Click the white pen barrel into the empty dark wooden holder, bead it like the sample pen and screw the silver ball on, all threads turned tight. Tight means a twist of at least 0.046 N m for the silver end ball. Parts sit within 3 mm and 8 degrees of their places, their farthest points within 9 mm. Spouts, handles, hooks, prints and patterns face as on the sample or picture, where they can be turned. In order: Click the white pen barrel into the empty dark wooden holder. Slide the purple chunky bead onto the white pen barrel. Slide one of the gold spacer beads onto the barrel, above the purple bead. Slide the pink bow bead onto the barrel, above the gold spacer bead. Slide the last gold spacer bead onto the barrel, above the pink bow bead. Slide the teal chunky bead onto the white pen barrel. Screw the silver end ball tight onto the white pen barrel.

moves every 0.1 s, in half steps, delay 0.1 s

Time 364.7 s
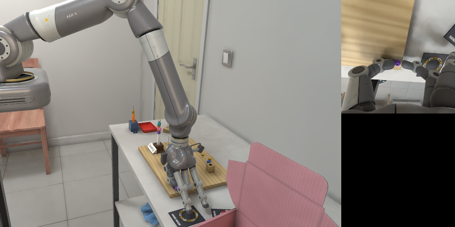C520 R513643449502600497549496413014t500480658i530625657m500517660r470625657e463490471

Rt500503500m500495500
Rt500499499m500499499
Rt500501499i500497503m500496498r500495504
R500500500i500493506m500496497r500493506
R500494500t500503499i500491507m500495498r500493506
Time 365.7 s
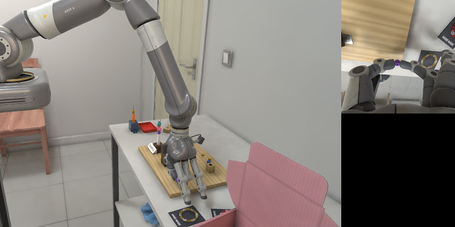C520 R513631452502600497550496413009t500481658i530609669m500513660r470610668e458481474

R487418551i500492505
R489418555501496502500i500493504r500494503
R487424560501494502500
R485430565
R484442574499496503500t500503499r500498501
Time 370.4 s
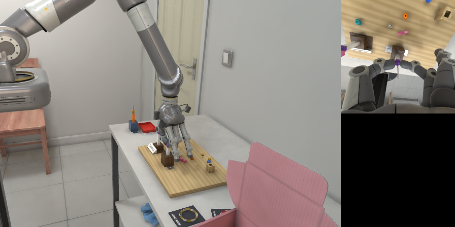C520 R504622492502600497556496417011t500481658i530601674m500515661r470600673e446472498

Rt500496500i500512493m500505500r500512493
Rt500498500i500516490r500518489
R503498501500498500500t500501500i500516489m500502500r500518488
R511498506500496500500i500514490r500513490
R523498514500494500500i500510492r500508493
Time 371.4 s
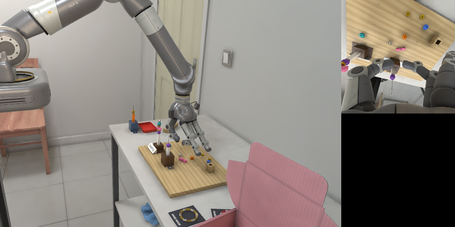C520 R521623502502600497572496431019t500478658i530622660m500520660r470624657e453484501

R584540549500466500500
R575546542501470497500
R563544534501474497500
R540538522501480497500
R521530513501488497500
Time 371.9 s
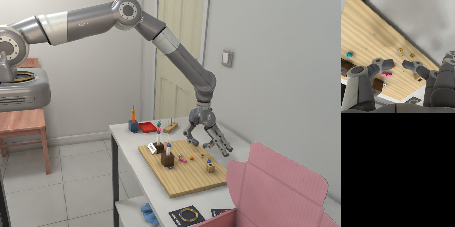C520 R541634513502600498589497454019t500478658i530622660m500520660r470624657e462507501

R509514505
hold
hold
hold
hold
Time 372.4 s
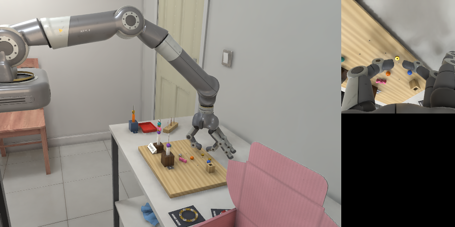C520 R543637514503600498590496457019t500478658i530622660m500520660r470624657e462509501

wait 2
R499512498
R499524498
R499530498
R500526500
R500514500
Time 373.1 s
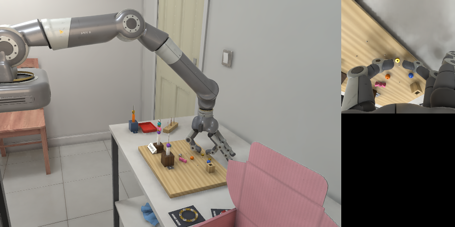C520 R542641514503600498590496457019t500478658i530622660m500520660r470624657e463512501

hold
hold
Rt500504500i500503497m500496500
Rt500505500m500495500
hold
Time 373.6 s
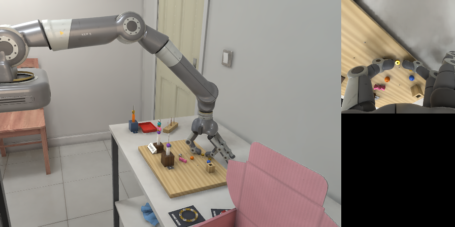C520 R543643514503600498590496457014t500480658i530621660m500518660r470624657e463513501

Rt500504500m500495500
Rt500503500m500495500
Rt500503500m500495500
Rt500501500m500499500
Rt500500499i500503498m500498498r500498502
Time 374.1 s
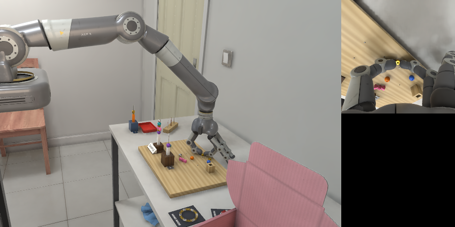C520 R543643514504600498590496457006t500484658i530621660m500513661r470624657e463513501

R500500500t500501499i500499500m500497498r500496504
R500490500t500502499i500497502m500496498r500494505
R497476499i500494505r500492506
R491454495i500492506r500492506
R482436488i500492506r500493505
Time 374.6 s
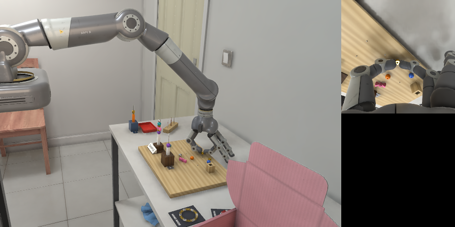C520 R542637513504600498590496457005t500484658i530617664m500512659r470616663e462508501

R468424481i500495504r500494504
R457418477501500502500i500495503r500494504
R452416475
R448420470499502503500i500499500
R445426467499504503500i500499500
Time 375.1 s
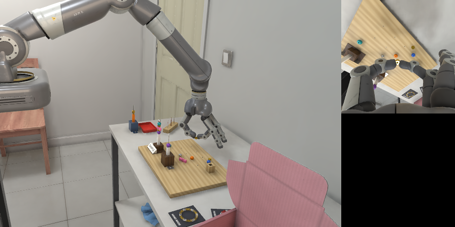C520 R530616507504600499590496456005t500484658i530609669m500512659r470609668e453482498

R438434463499506503500
R429450457499508503500
R424468454501508502500
R425484458501506502500
R436496462498506501500
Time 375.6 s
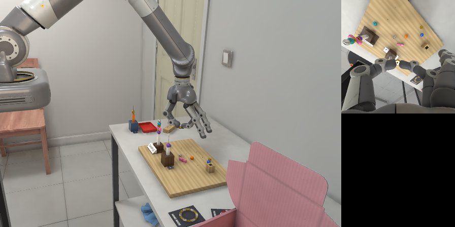C520 R511604496504600499587496451005t500484658i530608669m500512659r470609669e440463492

R454504474
R471504484499502503500
R487502490
hold
hold
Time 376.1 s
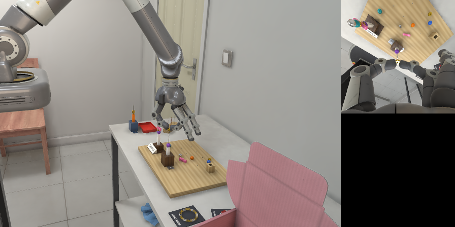C520 R504604492503600499586497449005t500484658i530608669m500512659r470608669e438460491

hold
hold
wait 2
R500502500
R501506502
R501510502
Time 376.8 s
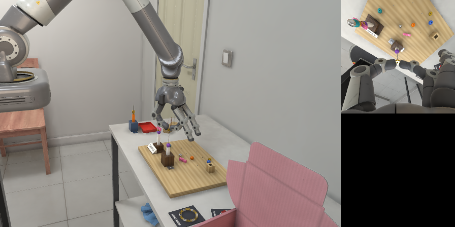C520 R504605492503600498586497449005t500484658i530608669m500512659r470608669e438460491

R501512502
R503512501
R500510500
R500510500
R500510500
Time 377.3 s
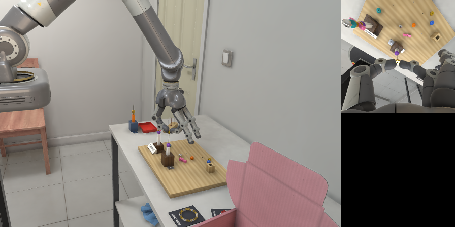C520 R504608492503600498586497449005t500484658i530608669m500512659r470608669e440462491

R500506500
hold
hold
R500512500
R500524500
R500532500
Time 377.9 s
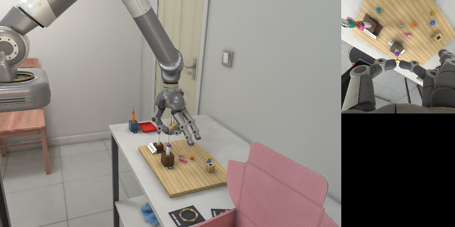C520 R504611492503600498586497449005t500484658i530608669m500512659r470608669e442464492

R500536500
R500534500
R499526498
R499514498
hold
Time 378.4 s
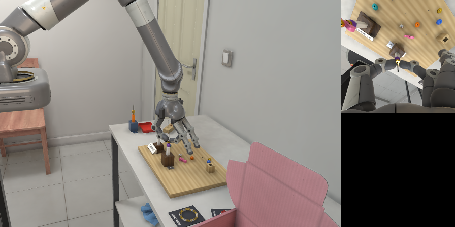C520 R504619492503600498586497449005t500484658i530608669m500512659r470608669e445469492

hold
hold
hold
Rm500498499
R500498500t500501500m500499500
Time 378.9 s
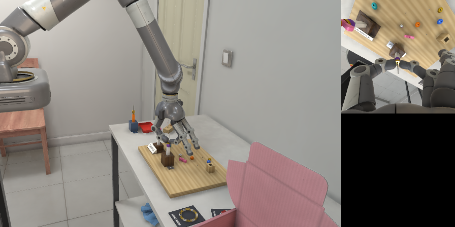C520 R504619492503600498586497449005t500484658i530608669m500512659r470608669e446469492

R500496500t500499500m500501500
Rt500497500m500502500
Rt500496500m500504500
Rt500490500i500507496m500511500r500507496
Rt500484501i500511493m500518500r500511493
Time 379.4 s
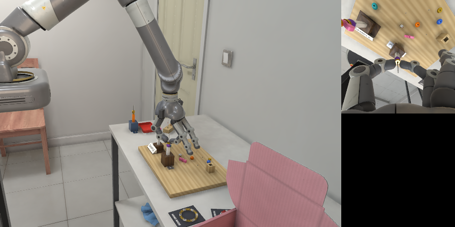C520 R504619492503600498586497449010t500481658i530608669m500515660r470609669e445468492

Ri500512492r500512491
Ri500510492r500509493
R501498502
R505486502499500498500i500503497
R513476505496502495500t500499499i500505496r500504496
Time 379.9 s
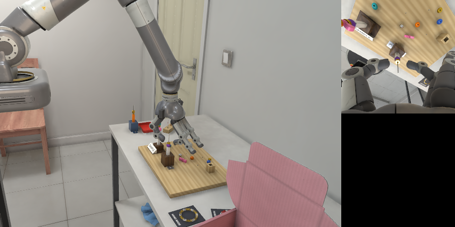C520 R504618492503600498586497449042t500466659i530621661m500531660r470621660e445468492

R532470513491502489500r500503497
R549478522488502481500i500504496r500503497
R554522525488504483500i500501499r500505496
R547572519490502487500
R538592512492500492500r500503497
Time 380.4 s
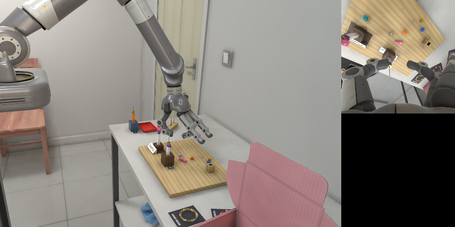C520 R514615496514599491584484448042t500466658i530625657m500532660r470622659e443470502

R525584509
R511560506
R503540501
R502518499
R499506498
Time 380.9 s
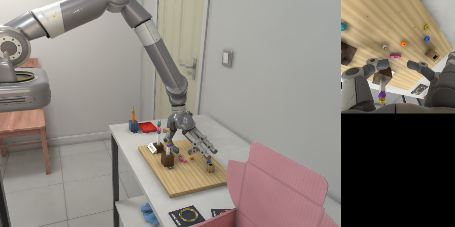C520 R520634498517598487583479449042t500466658i530625657m500532660r470625657e450487508

R500500500
hold
hold
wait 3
R500512500
R500522500
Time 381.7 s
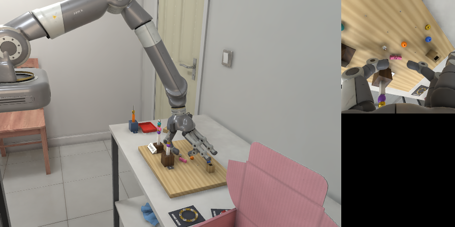C520 R520636498517598487583479449042t500466658i530625657m500532660r470625657e451488508

R499528498
R499524498502502499500
R498514501
R501504502
hold
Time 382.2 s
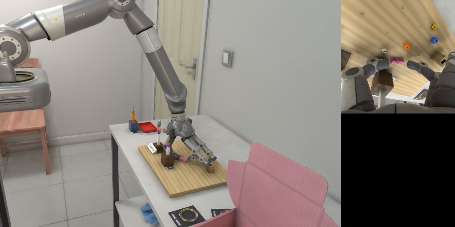C520 R520641498517598488583479448042t500466658i530625657m500532660r470625657e453491508

hold
Rt500505500m500496500
Rt500506500
Rm500495500
Rt500504500m500496500
Rt500503500m500496500
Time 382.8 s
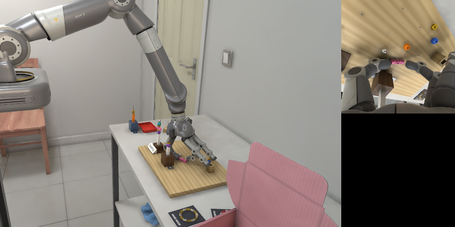C520 R520641498517598488583479448032t500471658i530625657m500527660r470625657e453491508

Rm500496500
Rt500503500m500496501
Rt500503500m500499501
Rt500499499m500499499
Rt500501498i500496503m500496497r500496504
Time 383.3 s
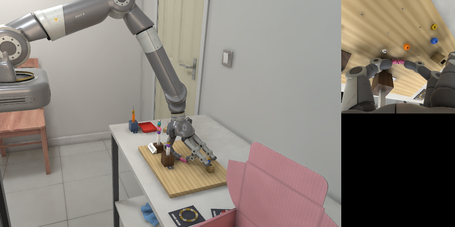C520 R520641498517598488583479448028t500473658i530625657m500525661r470625657e453491508

R500500500t500502498i500493506m500494497r500493506
R500488500i500493506r500493506
R497472499500502500500t500504499i500492506m500494498r500492506
R495448498500508500500i500492506r500492506
R489430496500512500500i500492506r500492506
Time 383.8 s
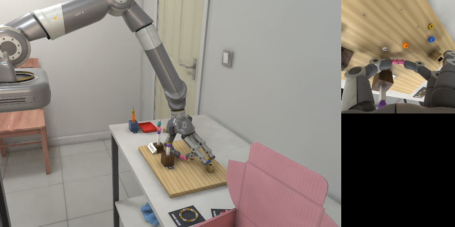C520 R519635498517598488581479446028t500473658i530614665m500524660r470615664e450487508

R484412494498516501500i500492505r500492505
R477404492498518501500i500492505r500492505
R472402490500518500500i500492505r500492505
R468406487501518502500i500492505r500492505
R461424484499516503500i500493504r500492504
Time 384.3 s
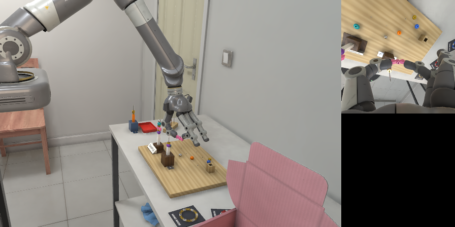C520 R513610495515598486571479433028t500473658i530603673m500524660r470604672e437468509

R453448483499514503500
R459476485498510501500
R470496487498506501500i500498500r500496502
R486502493
Ri500498501
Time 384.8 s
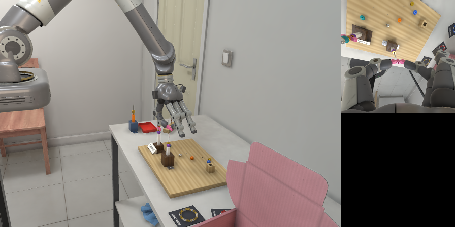C520 R504603492514598484566479428028t500473658i530597675m500524660r470596676e429461508

Ri500497501
hold
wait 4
R500504500
R499508503500498500500
R501510502500496500500
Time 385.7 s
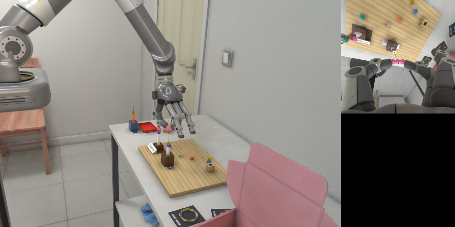C520 R504604492513598484566479428028t500473658i530594676m500524660r470595677e430462509

R501510502
R500510500
R500510500
R500512500
R500512500
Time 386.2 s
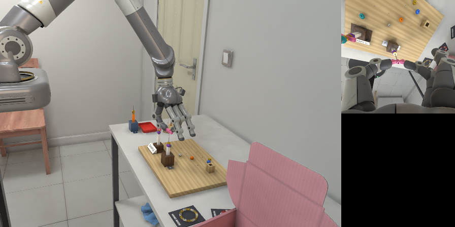C520 R504607492513598484567479429028t500473658i530594676m500524660r470595677e431463509

hold
hold
hold
R500510500
R500520500
R500528500
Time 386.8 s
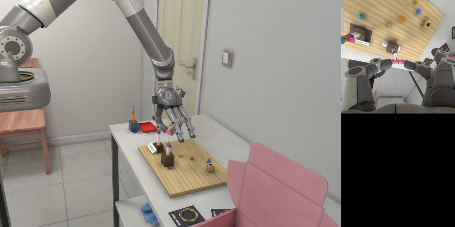C520 R504609492513598484567479429028t500473658i530594676m500524660r470595677e433465509

R500530500
R500528500
R498522501
R497514499
hold
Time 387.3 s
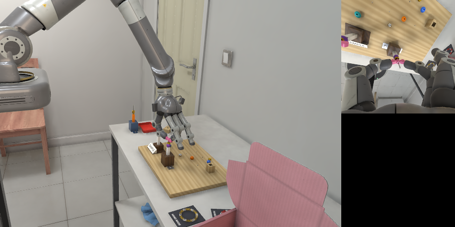C520 R504616492513598484567479429028t500473658i530594676m500524660r470595677e436469510

hold
hold
R500498500t500503499m500495498
Rt500501500m500498500
R500496500t500499500m500501500
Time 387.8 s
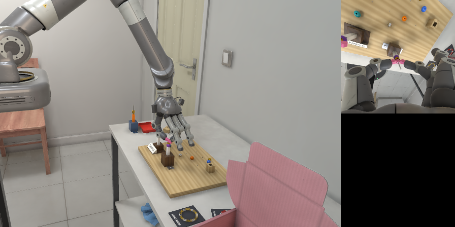C520 R504616492513598484567479429028t500473658i530594676m500524660r470595677e436469510

R500496500t500498500m500502500
R500490500t500496500m500504500
R500482500t500493500i500506497m500507500r500505497
R500480500i500518491m500507500r500517491
R500482500i500520489r500519489
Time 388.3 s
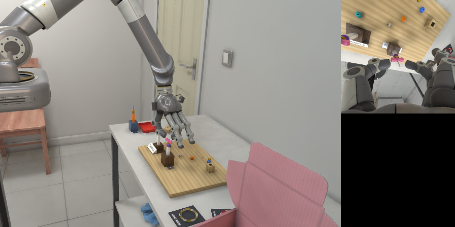C520 R504613492514598484567479429039t500467658i530600674m500530660r470600674e434467510

R500488500i500516490r500519488
Ri500514489r500513490
Ri500511491r500511491
Ri500509493
R503500501t500506500i500505496m500496500r500505496
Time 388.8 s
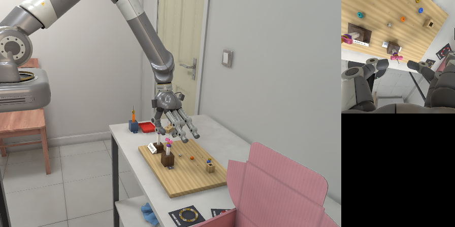C520 R504611492513598484567479429044t500465658i530622659m500532660r470622659e433466510

R510492502t500513500m500488500
R522486506500496500500m500488500
R544482511503488501500t500502499i500499501m500498499r500499501
R566482517503480503500t500499500i500501500m500498500r500499500
R579488521504472505500t500499500m500498500r500500499
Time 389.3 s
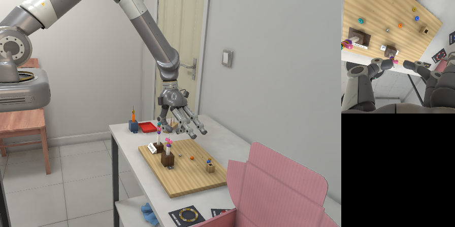C520 R511608494514598486572480433025t500475658i530624657m500523660r470624657e435466508

R582498523505468507500t500502500r500501499
R581516522505466507500t500504500m500497500
R578532519507464506500t500502499i500499500m500497499r500499501
R569550518507464506500t500503500i500500499m500499500r500499501
R564560516504464505500t500501499i500500499m500497499r500499501
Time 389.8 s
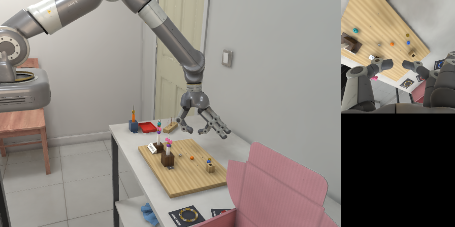C520 R534614501510599494592489462020t500476658i530621660m500520660r470624658e452481499

R559566516504464505500t500502500i500504497m500500501r500501499
R555568516504464505500t500501500i500503497m500501500
R547568513502466506500i500503497
R537566510502470506500i500505496m500501500
R523554508503478503500i500505496
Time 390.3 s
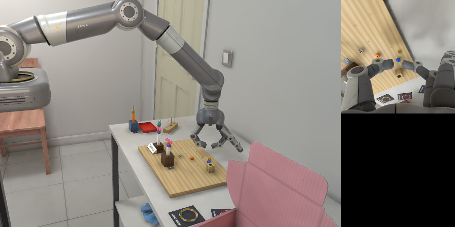C520 R548632505504600499600496493019t500477658i530619662m500520660r470625657e465507493

R510538502503488501500
R503518501i500504496
Ri500502498
R498500501
hold
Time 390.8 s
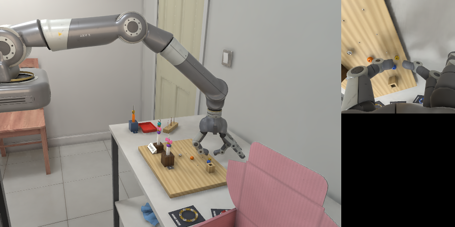C520 R549637505503600500600497498019t500477658i530624657m500520660r470625657e466512491

hold
hold
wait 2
R500510500500498500500
R500522500
R500528500
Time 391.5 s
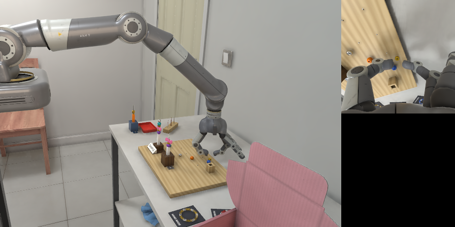C520 R549639505504600500600496499019t500477658i530625657m500520660r470625657e467514491

R500526500
R500514500
hold
hold
hold
Rt500504500m500496500
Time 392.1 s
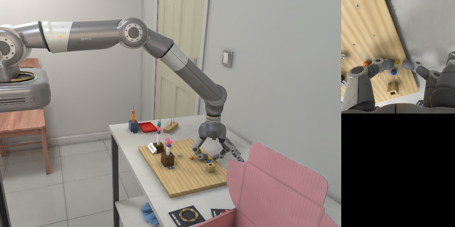C520 R549643505504600500600496499019t500478658i530625657m500520660r470625657e467517491

Rt500505500m500495500
hold
Rt500504500m500495500
Rt500503500m500495500
Rt500503500m500495500
Rt500504500m500495500
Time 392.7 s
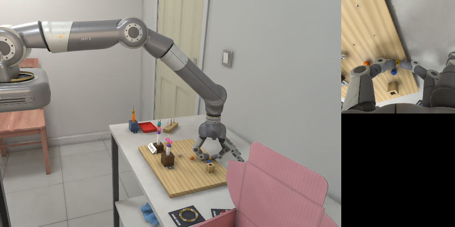C520 R549643505504600500600496499006t500483658i530625657m500513660r470625657e467517491

Rt500499500m500499500
Rt500501498i500497502m500497498r500497503
R500502500i500493506r500494505
R500500500t500503498i500493506m500496498r500493506
R500488500500496500500i500492506r500492506
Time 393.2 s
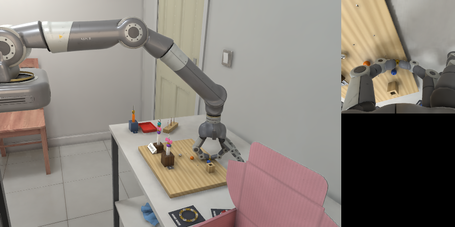C520 R549643505504600500600496499005t500483658i530621660m500512660r470621660e467517491

R497470499500492500500i500492506r500492506
R485448496500482500500i500493505r500492506
R473430492500472500500i500494504r500493505
R460422489498468501500
R451420486498464501500
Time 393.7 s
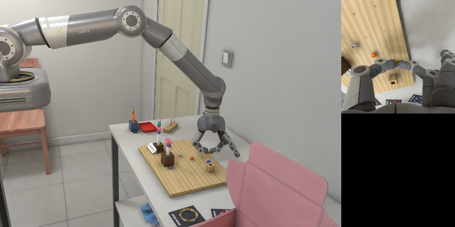C520 R545630504504600501599496516005t500483658i530610668m500512660r470610668e463499489

R445422484500464500500
R442422481501464502500
R435428480499462503500
R430438480499462503500i500499501r500499501
R422454477499464503500
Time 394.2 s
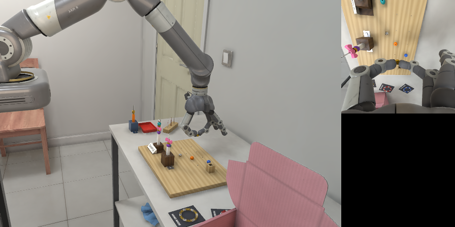C520 R529609499504600502587495549005t500483658i530609668m500512660r470609669e452473482

R415470475499464503500
R415486475499466503500
R422496477499470503500
R440502482499480503500
R462504488499488503500
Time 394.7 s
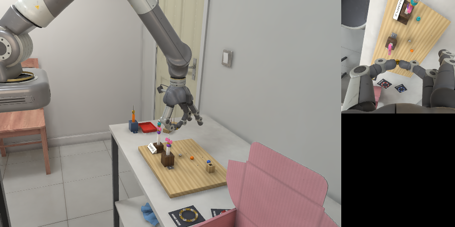C520 R509604494504600503569496572005t500483658i530608669m500512660r470608670e443461476

R483502496
hold
R500500500
hold
hold
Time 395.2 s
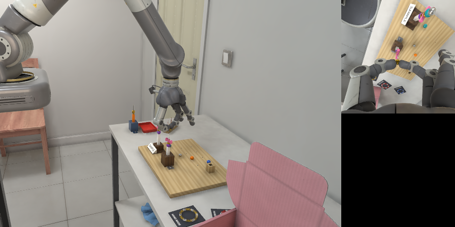C520 R504604492502600502565497576005t500483658i530608669m500512660r470608670e441459474

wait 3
R500502500
R500508500
R503512501
R503512501
R500510500
